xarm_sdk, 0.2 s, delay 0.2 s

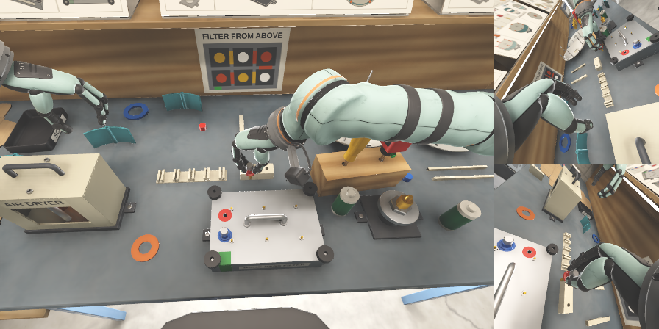R 413 -25 968, 1 0 -100, 51 86 0, 8, tips 12 29 104, 20 49 106, 5 51 105. L 461 259 1051, 0 0 -100, -45 89 0, 40, tips 13 -13 104, 20 -65 105, 5 -66 106. Base. Head -3 46. Camera 144 -3 1347, 59 -3 -81, -5 -100 1
right.set_servo_cartesian([413.0, -24.6, 968.5, 179.9, 0.5, 149.7])
right.set_gripper_position(85)
right.move_thumb(12.1, 29.0, 104.4)
right.move_index(20.2, 48.6, 105.9)
right.move_middle(5.0, 50.8, 105.2)
left.set_servo_cartesian([460.9, 259.1, 1050.8, -179.8, 0.1, -153.4])
left.set_gripper_position(422)
left.move_thumb(12.9, -12.8, 104.4)
left.move_index(19.8, -65.3, 105.5)
left.move_middle(5.0, -65.7, 105.5)
base.move(0.0, 0.0, 0.0)
head.move(-2.8, 45.9)

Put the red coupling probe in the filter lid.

right.set_servo_cartesian([374.0, 5.7, 967.2, 179.9, 0.2, 166.2])
right.set_gripper_position(0)
right.move_thumb(14.2, 40.9, 100.0)
right.move_index(18.7, 41.7, 103.3)
right.move_middle(4.9, 45.3, 102.9)
left.set_gripper_position(420)
left.move_thumb(13.0, -13.1, 104.4)
left.move_index(19.7, -65.4, 105.4)
left.move_middle(5.0, -66.2, 104.7)
